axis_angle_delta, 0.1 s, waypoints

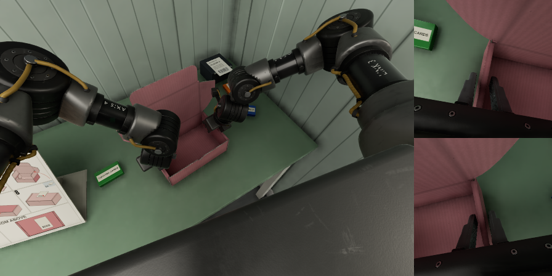R 532 -198 63, 44 12 -89, 26 -96 0, 22. L 467 38 62, 44 12 -89, 26 -96 0, 25. Base. Head -20 58. Camera 115 -24 686, 50 -18 -85, -35 -94 0

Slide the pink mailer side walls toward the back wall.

right position: 0.0 0.0 0.0; rotation: -0.64 0.75 0.16 0.4; gripper: 6.2
left position: 0.0 0.0 0.0; rotation: -0.87 0.32 0.36 0.7; gripper: 6.5
base: 0.1 0.0 0.0
head: 0.1 0.0
